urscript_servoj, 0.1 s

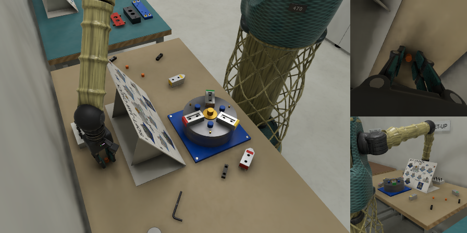R joints 108 43 21 76 128 42 -50, 793 -556 20, 0 0 -100, 84 -55 0, 29. Torso joints 803. Base. Camera 1194 -179 832, -62 -18 -76, -28 96 1
servoj([1.8892, 0.7559, 0.3591, 1.3264, 2.2379, 0.7409, -0.8726])
rq_move(190)
set_torso([0.803])
set_base([0.000, 0.000, 0.0000])

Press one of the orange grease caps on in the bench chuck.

servoj([1.8896, 0.7543, 0.3591, 1.3277, 2.2374, 0.7406, -0.8702])
set_base([0.000, 0.000, -0.0002])
